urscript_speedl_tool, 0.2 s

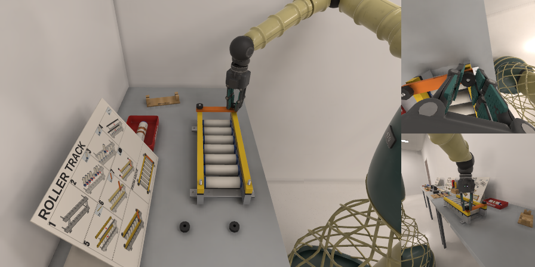R 150 548 870, -1 100 0, 86 0 -51, 25. Base. Camera 665, 1 63 77, 100 -2 0

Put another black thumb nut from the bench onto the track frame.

speedl(in_tool([-0.002, -0.002, 0.000, -0.02, 0.01, 0.00]), a=5)
rq_move(174)
set_base([0.000, 0.000, 0.00])
